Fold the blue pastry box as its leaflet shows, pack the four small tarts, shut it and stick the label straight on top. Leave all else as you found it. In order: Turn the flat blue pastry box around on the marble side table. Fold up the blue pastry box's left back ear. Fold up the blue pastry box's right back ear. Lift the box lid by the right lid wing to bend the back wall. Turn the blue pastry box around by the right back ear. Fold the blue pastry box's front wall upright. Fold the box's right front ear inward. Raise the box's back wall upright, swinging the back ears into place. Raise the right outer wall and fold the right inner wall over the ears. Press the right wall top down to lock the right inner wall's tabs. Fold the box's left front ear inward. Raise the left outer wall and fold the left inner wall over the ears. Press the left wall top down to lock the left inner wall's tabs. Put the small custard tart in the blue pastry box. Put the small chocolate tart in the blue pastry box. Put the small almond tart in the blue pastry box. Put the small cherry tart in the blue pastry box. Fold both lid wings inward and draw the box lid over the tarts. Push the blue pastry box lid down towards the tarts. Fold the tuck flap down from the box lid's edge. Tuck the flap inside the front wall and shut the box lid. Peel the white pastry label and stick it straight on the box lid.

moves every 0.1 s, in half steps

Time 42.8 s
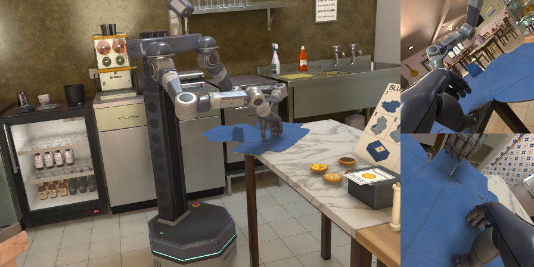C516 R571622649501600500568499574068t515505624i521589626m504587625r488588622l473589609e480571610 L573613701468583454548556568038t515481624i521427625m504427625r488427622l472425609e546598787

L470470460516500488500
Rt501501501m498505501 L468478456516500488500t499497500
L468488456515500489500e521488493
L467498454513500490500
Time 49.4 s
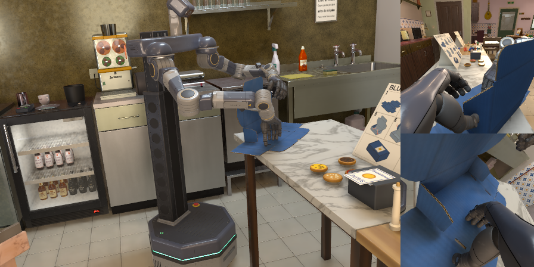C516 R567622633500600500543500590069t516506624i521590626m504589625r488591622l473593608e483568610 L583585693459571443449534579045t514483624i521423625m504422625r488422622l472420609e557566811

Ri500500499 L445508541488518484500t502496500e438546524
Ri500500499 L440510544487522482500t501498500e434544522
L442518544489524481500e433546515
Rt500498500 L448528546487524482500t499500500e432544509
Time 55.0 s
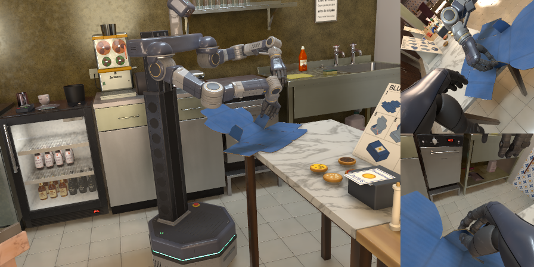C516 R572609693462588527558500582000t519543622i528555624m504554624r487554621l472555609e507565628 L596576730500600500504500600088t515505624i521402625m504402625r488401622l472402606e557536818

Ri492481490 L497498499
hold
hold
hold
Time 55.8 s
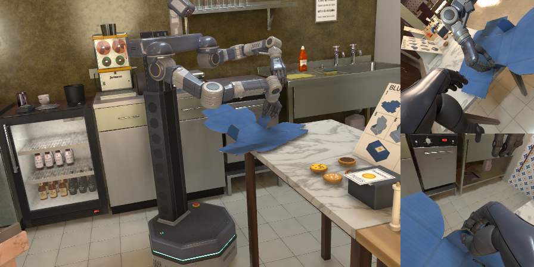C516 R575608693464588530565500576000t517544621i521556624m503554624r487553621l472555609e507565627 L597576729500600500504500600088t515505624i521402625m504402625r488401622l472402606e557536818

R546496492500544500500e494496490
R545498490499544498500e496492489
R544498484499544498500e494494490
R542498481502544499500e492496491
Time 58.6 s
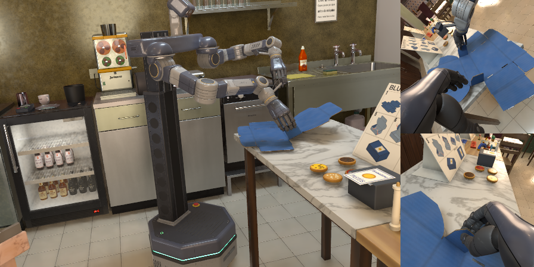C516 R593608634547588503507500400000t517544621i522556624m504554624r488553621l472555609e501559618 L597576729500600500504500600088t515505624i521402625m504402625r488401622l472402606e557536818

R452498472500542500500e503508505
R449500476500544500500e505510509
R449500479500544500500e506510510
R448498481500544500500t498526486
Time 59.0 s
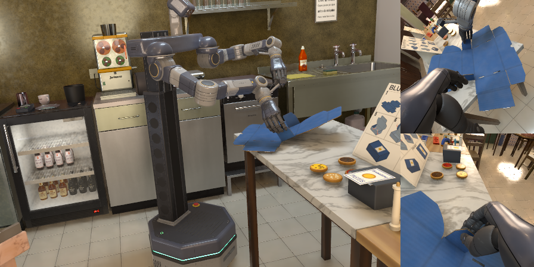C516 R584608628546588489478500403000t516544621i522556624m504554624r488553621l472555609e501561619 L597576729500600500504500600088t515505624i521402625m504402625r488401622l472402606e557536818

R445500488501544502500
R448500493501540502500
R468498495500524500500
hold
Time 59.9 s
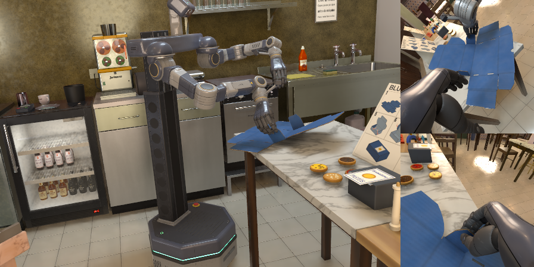C516 R573608625542588479454500411000t516544622i522556624m504554624r488553621l472555609e499564619 L597576729500600500504500600088t515505624i521402625m504402625r488401622l472402606e557536818

R487502489500490500500e483494482
R492500493500494500500
Ri498477488m501492496
hold
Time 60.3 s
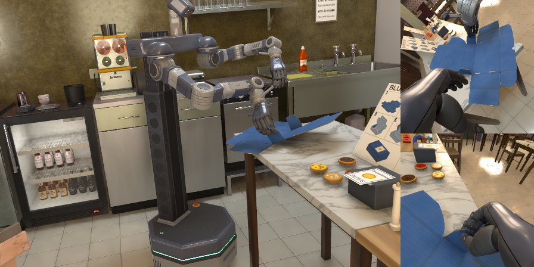C516 R572609623543588481459500409000t516544622i521556624m504554624r488552621l472555609e497563616 L596576729500600500504500600088t515505624i521402625m504402625r488401622l472402606e557536818

hold
R495500499500494500500
R494500497500490500500t499520490i500483492m500494497r500498500
R494500497t499507497i500494498m500498499r500499500
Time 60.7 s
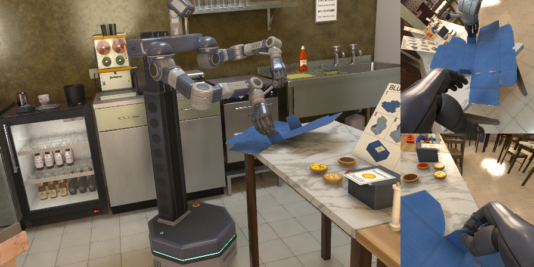C516 R571609623543588482462500407000t516544622i520556624m505554624r488552621l472555609e495563615 L597576729500600500504500600088t515505624i521402625m504402625r488401622l472402606e557536818

Rt500499500i500501500m500501500r500501500l500501500
Rt500498500i500502500m500502500r500503500l500503500
Rt500497500i500503500m500503500r500504500l500504500
Rt499496500i500503500m500504500r500505500l500505500
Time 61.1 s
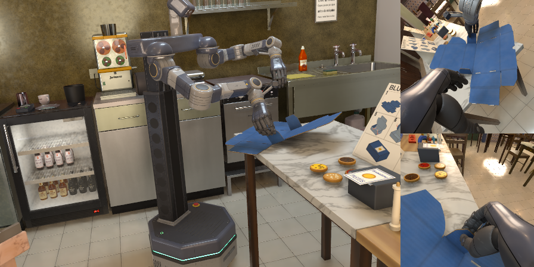C516 R571609623543588483463500407002t516541622i520559625m505557624r488555621l472558609e495563615 L597576729500600500504500600088t515505624i521402625m504402625r488401622l472402606e557536818

Rt499486501i500510500m500511500r500510500l500509500
Rt499487502i501508500m500510501r500509500l500508500
Rt500490502r500510500l501508500
Rm499503501l500506500
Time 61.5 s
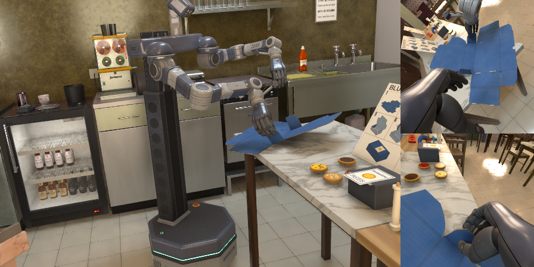C516 R571609623543588483463500407025t515528624i521568625m505567625r488565621l472568609e495563615 L597576729500600500504500600088t515505624i521402625m504402625r488401622l472402606e557536818

Rt500497501i500501501
hold
hold
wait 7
R496494500t500498500i500502500m500503500r500503500l500502500 L494500494500502500500
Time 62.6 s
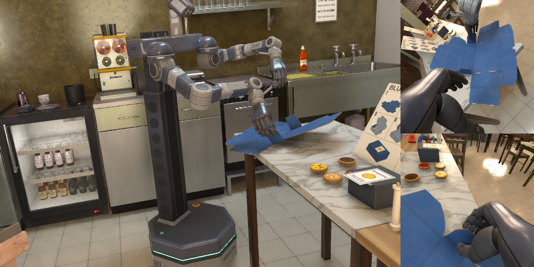C516 R571609623543588483463500407029t515525625i521569626m504568625r488569621l472571609e495563615 L597576729500600500504500600088t515505624i521402625m504402625r488401622l472402606e557536818

R484472504 L486512464500508500500
R473450509500498500500t500497500i500503500m500503500r500503500l500503500 L478522432500516500500
R462450515497492502500m500502500r500502500 L473526416500518500500e552506450
R455462519491482505500t500498500e485478481 L473530416499518498500e551504443
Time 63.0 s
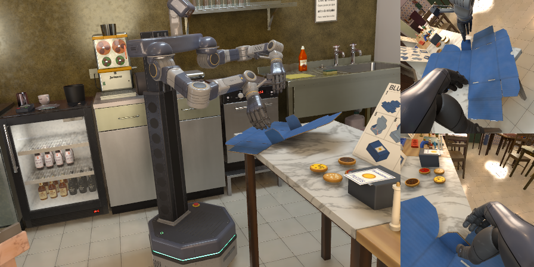C516 R565600626543589483467498406035t515522625i521572626m504572625r488573621l472574609e493561613 L592581715500600500515500599088t515505624i521402625m504402625r488401622l472402606e565537811

R446480526484468509500e474478475 L472534422499520498500e545512442
R437498536480458514500e470480476 L469538426500518500500e544518440
R434504538477452516500e471478477 L467542427500518500500e540522436
R436506537476450514500e474474478 L470544427499518498500e534524435
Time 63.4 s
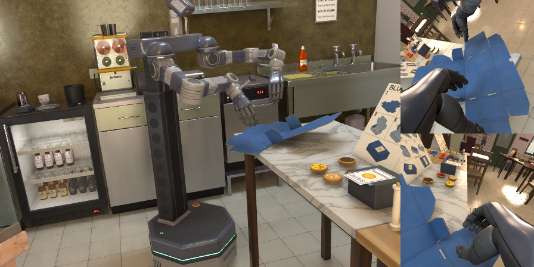C516 R551599633540590482501480402036t515521625i521572626m504572625r488573621l472575609e487556607 L586591698500600500530500595088t515505624i521402625m504402625r488401622l472402606e574541798

R436506537476450514500e477470481 L470546427499518498500e530524432
R437508538477452516500e485466486 L470546427499516498500e531524429
R449518548478452515500e505472497 L471546429500516500500e523526427
R461530557478452515500e528482509 L477548431500516500500e517532421
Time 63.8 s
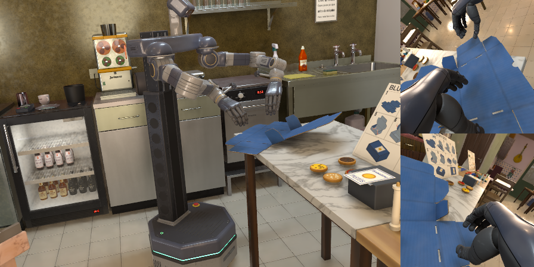C516 R539602643538591480539465415036t515521625i521572626m504572625r488573621l472575609e485550605 L580601682500600500542500591088t515505624i521402625m504402625r488401622l472402606e581546782

R469536563476450514500e545490523 L482552432499516498500e514532423
R471540567476450514500e554496529 L485554433497516499500e508532422
R471540567477452516500e558500536 L486554432498514501500
R470538561478456515500e554504538 L488552438500514500500
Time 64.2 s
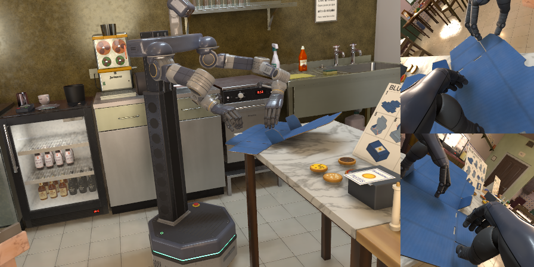C516 R533611657535591477571458443036t515521625i521572626m504572625r488573621l472575609e497549611 L577614666500600500552500585088t515505624i521402625m504402625r488401622l472402606e583553765

R481524536488472507500 L493532463
R494506513497490502500 L496508489
hold
hold
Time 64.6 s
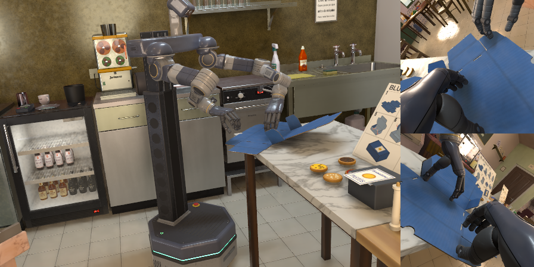C516 R531613660535591477576458451036t515521625i521572626m504572625r488573621l472575609e501549615 L577616663500600500554500584088t515505624i521402625m504402625r488401622l472402606e582555759

hold
hold
R500500500 L500498500
R500502500
hold
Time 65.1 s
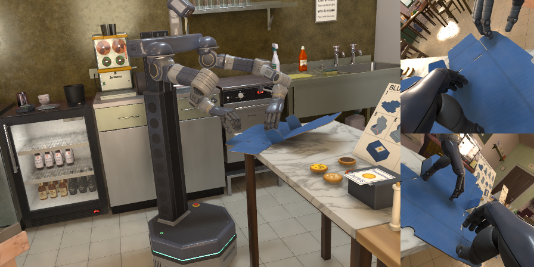C516 R532614660535591477576458451036t515521625i521572626m504572625r488573621l472575609e501549615 L577616663500600500554500584088t515505624i521402625m504402625r488401622l472402606e582555759

hold
R498498501
hold
Re484514493
Re457540476
R498500501e433564471
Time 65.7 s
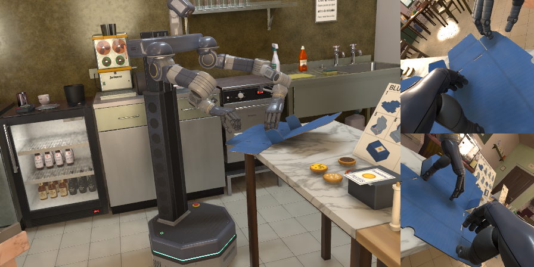C516 R532613660535591477576458451036t515521625i521572626m504572625r488573621l472575609e496554612 L577616663500600500554500584088t515505624i521402625m504402625r488401622l472402606e582555759

Re424570476 L498500501
Re422568485
Re423568493
Re420568502
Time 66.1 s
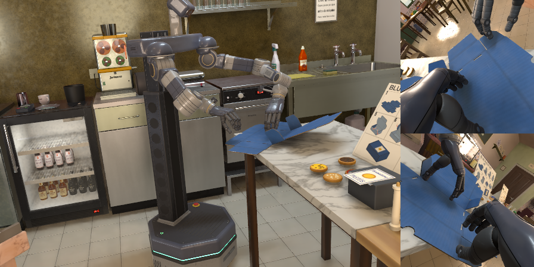C516 R532614660535591477576458451036t515521625i521572626m504572625r488573621l472575609e480569609 L577616663500600500554500584088t515505624i521402625m504402625r488401622l472402606e582555759

Re418566510
Re419562519
Re419560528 L498498501
Re435546528
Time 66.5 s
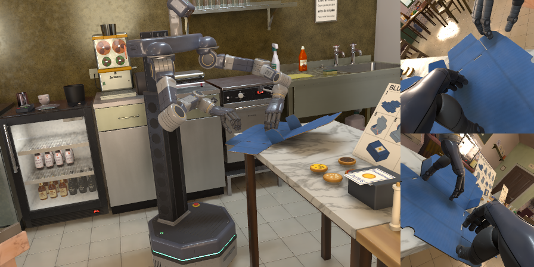C516 R532613660535591477576458451036t515521625i521572626m504572625r488573621l472575609e462584613 L577616663500600500554500584088t515505624i521402625m504402625r488401622l472402606e582555759

hold
hold
hold
R487516517488502484500 L503520501500504500500
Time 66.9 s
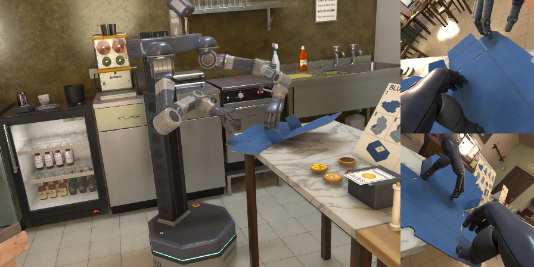C516 R532614660535591477576458451036t515521625i521572626m504572625r488573621l472575609e458586615 L577616663500600500554500584088t515505624i521402625m504402625r488401622l472402606e582555759

R474532531479504468500 L505538501
R477540532480502470500e545516523 L504532502499502498500
R489540520484502477500e587494515 L501516502499502498500
R504534502489502485500e567490508 L500510500
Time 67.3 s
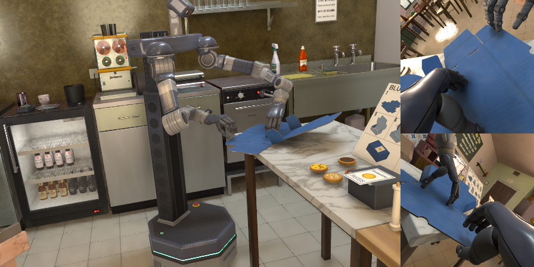C516 R528621665553577464564436457036t515521625i521572626m504573625r488573621l472575609e470588619 L578622663501600499556500583088t515505624i521402625m504402625r488401622l472402606e581559758

R517524490496500493500e507498501 L501514502
R524514482499500498500e474504494 L499518503
R527506478e467504494 L499520503
R521502484e476502495 L499522503
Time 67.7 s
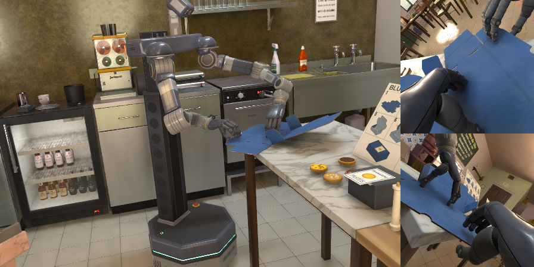C516 R533625662555574462561433458036t515521625i521572626m504573625r488573621l472575609e468589619 L578623663501600498556501583089t515506624i521402625m504402624r488401622l472402606e581560758

hold
hold
Lm499498502
R500498500 Lt501498500m499497502
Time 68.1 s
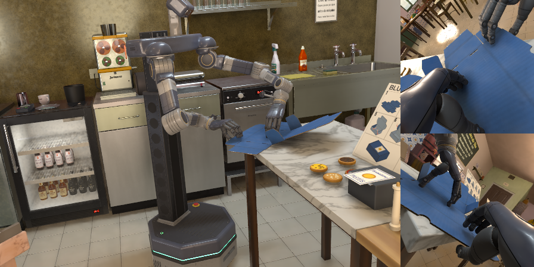C516 R534625661555574462562433458036t515521625i521572626m504573625r488573621l472575609e467589619 L578623663501600498556501583089t515506624i521402625m505403624r488401622l472402606e581560757

R503480498501500502500 Lt501497500
R509458495502500503500
R516450488507500508500 Lt500497501m498497502
R522450483510500513500 Lm498497502
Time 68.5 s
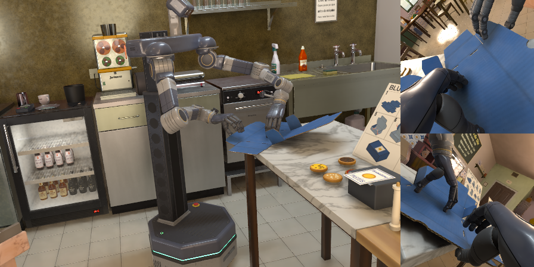C516 R537617659551578465565438456042t514515625i521572626m504573625r488573621l472575609e466587616 L578623663500600498557502582089t515506624i521402625m504402625r488401622l472402606e581560758

R531454478511500515500t501507499 Lt500497501m498496502
R539462475511500515500t501509499 Lm499496502
R543472471511500515500t502510499
R547484466511500515500t503512499 Lt501497501
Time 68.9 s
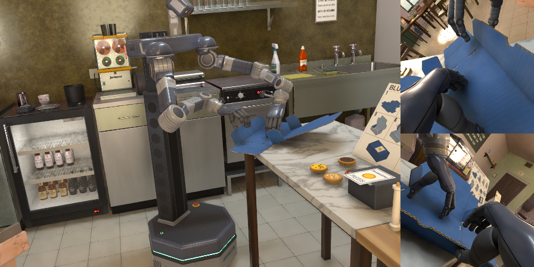C516 R544610654541587472572450452043t513515625i521572626m504573625r488573621l472575609e464584614 L578622663500600497556502583088t515505624i521402625m503402626r488401622l472402606e581560758

R549498465510502513500t503513499e508488493
R547508466509502511500t503513499 Lm500496501
R533510477504500507500t503511499
hold
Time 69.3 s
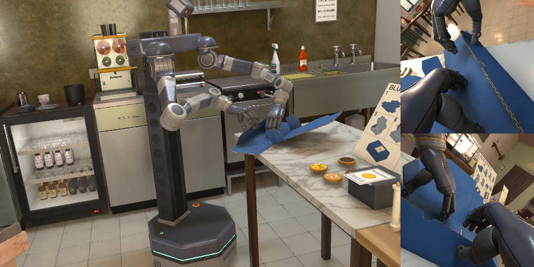C516 R552611649535591476575458449036t514521624i521572626m504573625r488573621l472575609e466582613 L578622663500600498556502583088t515505625i521402625m504402626r488401622l472402606e581560758

R505502497500500500500t503509499
Lt500498500
Lm500496501
R505502497
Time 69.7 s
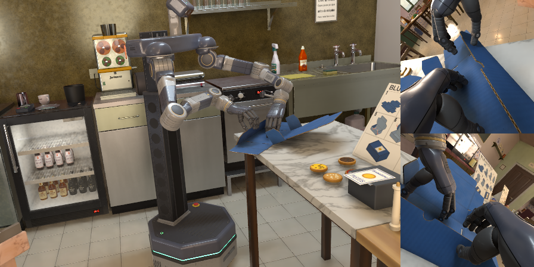C516 R552611649534591476575458449036t514522625i521572626m504573625r488573621l472575609e466582613 L578622663501600497556502583088t515505624i521402625m504402625r488401622l472402606e581560758

R515514489t503508498
R526524481499498498500t504508498
R522520483
Lm500495500
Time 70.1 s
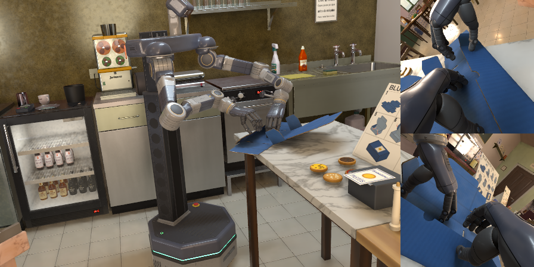C516 R555613647535591477576458450037t515520624i521572626m504573625r488573621l472575609e465581612 L578622663501600497556502583088t515504624i521402625m503401625r488401622l472402606e581560758

Rt504509499
hold
Lm501496501
hold
Rt504510499 Lt501499500
Lm501496501
hold
Rt504511499
Lt501499501
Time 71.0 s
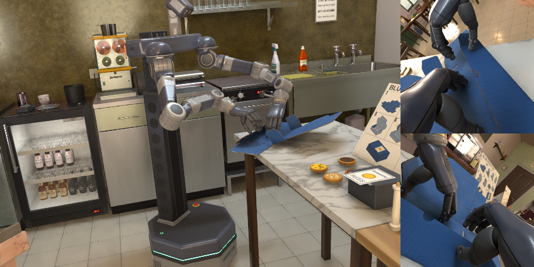C516 R555613647535591477576458450038t515520624i521572626m504573625r488573621l472575609e465581612 L578623663501600498556501583088t515505624i521402625m504401625r488401622l472402606e581560758

Lm502496502
hold
Rt504512499
hold
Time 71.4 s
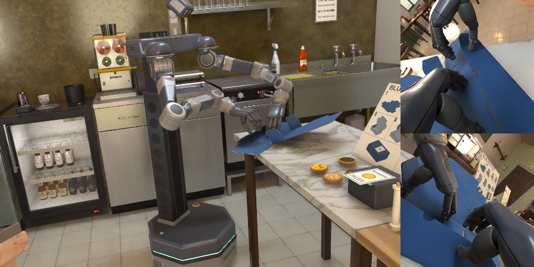C516 R555613647535591477576458450037t515520625i521572626m504573625r488573621l472575609e465581612 L579622663501600497556502583087t515504625i521402625m504402626r488401622l472402606e581560758

hold
hold
Lt501500500
Rt504512498 Lm501495500
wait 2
Lt501500499
R508512493499502498500
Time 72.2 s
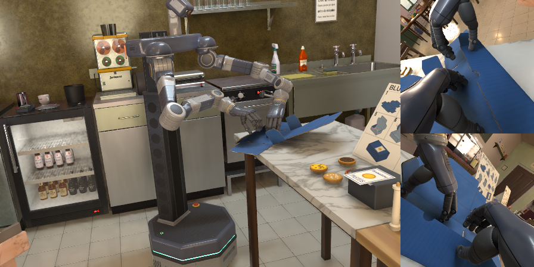C516 R555613647535591477576459450037t515521625i521572626m504573625r488573621l472575609e465581612 L579623663501600498556501583088t515505624i521402625m504401625r488401622l472402606e581560758

Rt504512497
hold
Rt504513497
Rt504513498
Lt501500501
hold
Lm501496501
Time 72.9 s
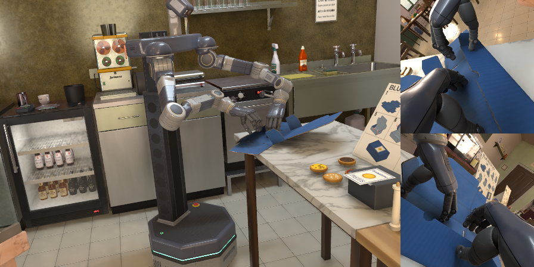C516 R555613647535591477576459450037t515521624i521572626m504573625r488573621l472575609e465581612 L579623663501600498556501583088t515505624i521402625m504401625r488401622l472402606e581560758

hold
hold
hold
Rt504514498
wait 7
Rt505514498
hold
hold
Lt500501499
hold
Lm500495502
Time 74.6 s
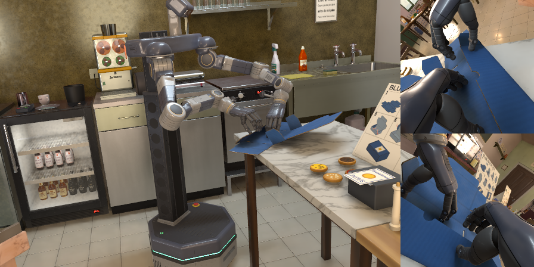C516 R555613647535591477576459450036t515521624i521572626m504573625r488573621l472575609e465581612 L578623663501600498556502583088t515505624i521402625m504401625r488401622l472402606e581560758

hold
Lt501501500
Lm501495501
Lt501501501
hold
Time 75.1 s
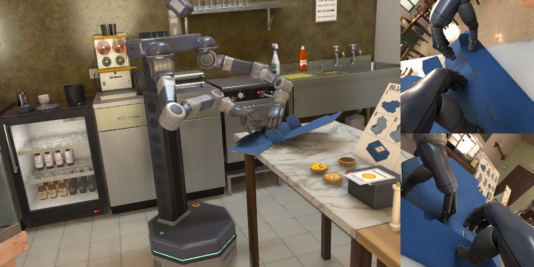C516 R555613647535591477576459450036t515521624i521572626m504573625r488573621l472575609e465581612 L578622663501600497556502583088t515505624i521402625m504402626r488401622l472402606e581560758

hold
Lt501500500
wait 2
Lm501494500
hold
Rt505513498
Lt501501499
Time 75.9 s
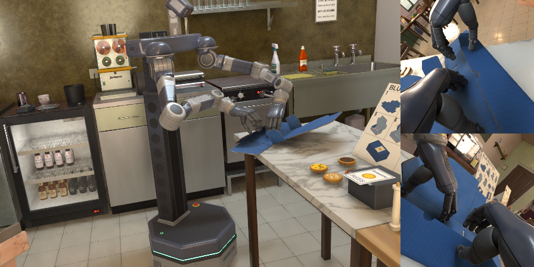C516 R555613647535591477576459450036t515521624i521572626m504573625r488573621l472575609e465581612 L578623663501600498556502583088t515505625i521402625m504401625r488401622l472402606e581560758

hold
hold
Lm502495501
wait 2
Lt501500501
hold
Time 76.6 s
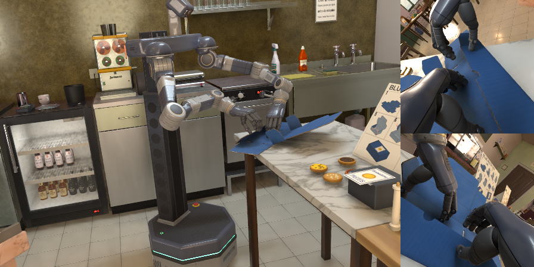C516 R555613647535591477576459450037t515521624i521572626m504573625r488573621l472575609e465581612 L579623663501600497556502583089t515505624i521402625m504401625r488401622l472402606e581560758

hold
hold
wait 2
Rt505513499
hold
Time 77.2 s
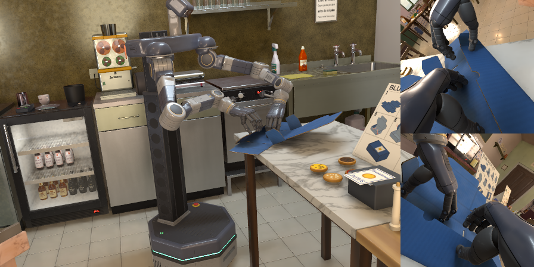C516 R555613647535591477576459450036t515521625i521572626m504573625r488573621l472575609e465581612 L579623663501600498556501583088t515505625i521402625m504401625r488401622l472402606e581560758

hold
Rt505512498
Lt501501499m501494501
hold
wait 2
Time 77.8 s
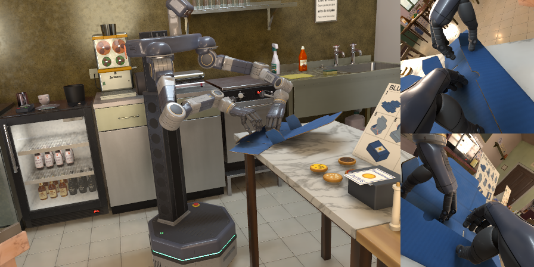C516 R555613647535591477576459450037t515521625i521572626m504573625r488573621l472575609e465581612 L579623663501600497556502583089t515505624i521402625m504401625r488401622l472402606e581560758

Rt505511498 Lm501495501
hold
hold
hold
Lt500500501
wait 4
Rt504511498
hold
hold
Lt501500499
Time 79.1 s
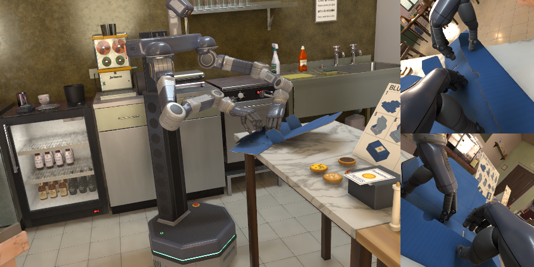C516 R555613647535591477576459450037t515521625i521572626m504573625r488573621l472575609e465581612 L578622663501600498556502583088t515505625i521402625m504402625r488401622l472402606e581560758

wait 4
Rt505511498
hold
hold
hold
Lt500500501
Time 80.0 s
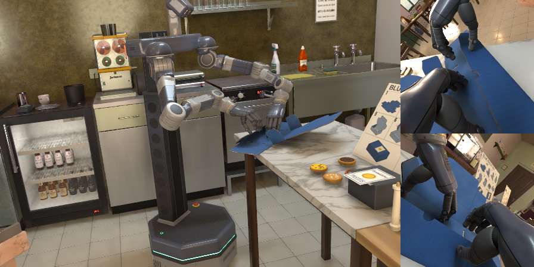C516 R555613647535591477576459450037t515520624i521572626m504573625r488573621l472575609e465581612 L579623663501600497556502583089t515505624i521402625m504401625r488401622l472402606e581560758

hold
Lt500499501
hold
R506510494
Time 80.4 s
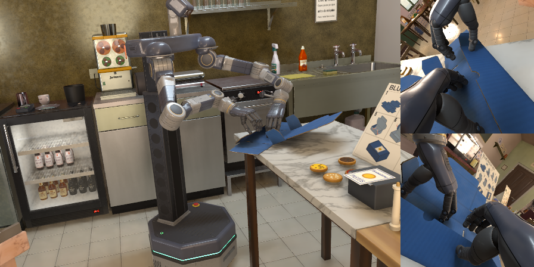C516 R555613647535591477576459450037t515521624i521572626m504573625r488573621l472575609e465581612 L578622663501600498556502583088t515505625i521402625m504401625r488401622l472402606e581560758

R497500502
R483486510t504511498 Lm501495500
R471484519e499500498
R465486523t500503499
